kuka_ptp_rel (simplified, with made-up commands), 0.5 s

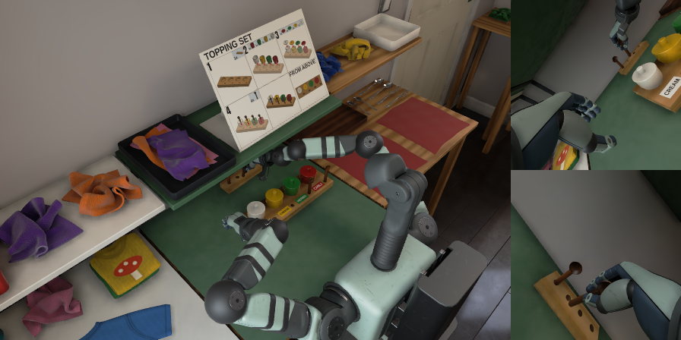R joints 125 16 57 81 40 13 -32, 680 -61 101, 37 6 -93, 91 16 37, 3, tips 14 32 104, 17 46 105, 3 48 106, -11 41 102. L joints 149 48 70 136 72 7 -7, 447 170 134, 25 -3 -97, -96 9 -25, 45, tips 13 -11 105, 18 -68 105, 3 -68 105, -10 -69 102. Torso joints 503. Base. Camera -198 677 1165, 54 -49 -69, -68 -74 -1

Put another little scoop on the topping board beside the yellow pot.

R: PTP_REL {A1 8.17, A2 8.54, A3 3.32, A4 16.78, A5 9.06, A6 1.39, A7 6.64}
R: GRIP(0.0)
R: SET_thumb({thumb_x -2.1, thumb_y -1.3, thumb_z 0.6})
R: SET_middle({middle_x 0.3, middle_y -1.0, middle_z -0.2})
L: PTP_REL {A1 -0.10, A2 0.01, A3 -0.06, A4 -0.08, A5 -0.06, A6 0.08, A7 -0.10}
L: GRIP(44.4)
